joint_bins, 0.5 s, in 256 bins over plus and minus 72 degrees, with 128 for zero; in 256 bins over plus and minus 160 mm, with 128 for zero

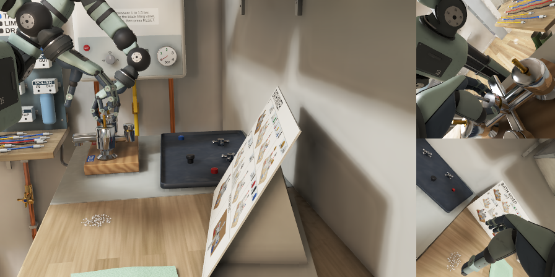R joints 158 51 61 137 73 -9 -7, 403 -210 248, 0 0 -100, 100 0 0, 81, tips 13 -10 103, 18 89 104, 3 90 105, -11 90 102. L joints 145 14 12 112 1 -70 -156, 349 174 128, -3 -6 -100, 95 30 -5, 28, tips 14 -20 104, 20 -61 105, 5 -61 105, -8 -34 51. Torso joints 766. Base. Camera 663 -1212 433, -1 97 -26, 100 0 -2

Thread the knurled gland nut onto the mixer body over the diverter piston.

128 128 128 128 128 128 128 255 128 128 128 128 128 128 128 128 128 128 128 128 129 150 131 134 131 140 161 105 128 136 129 128 123 129 128 124 129 128 128 129 128 128 128 128
